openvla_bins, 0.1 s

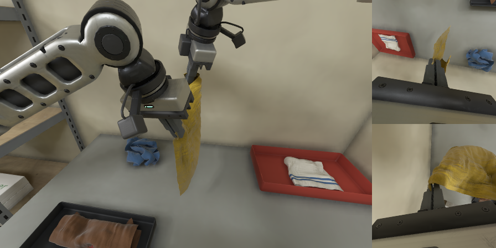R 11 -132 452, -20 53 82, 16 85 -51, 2. L -18 16 343, 32 59 74, -91 -4 42, 2. Base. Head -6 32. Camera 512, 0 -85 -52

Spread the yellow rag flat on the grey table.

124 128 132 126 134 140 0 123 124 126 123 122 128 0 128 128 128 128 128
